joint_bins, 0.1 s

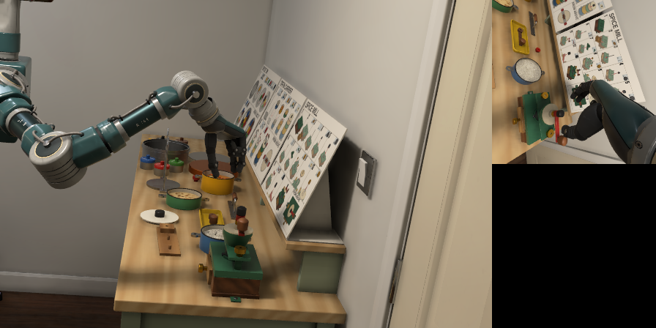R joints 60 61 -24 83 74 -84 -36, 602 -416 282, 21 -23 -95, 78 63 2, 60, tips 15 9 124, 24 84 125, 6 84 125, -10 40 66, -22 39 59. Torso joints 726. Camera 265 -1827 676, 25 93 -25, 97 -23 13

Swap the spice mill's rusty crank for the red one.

done
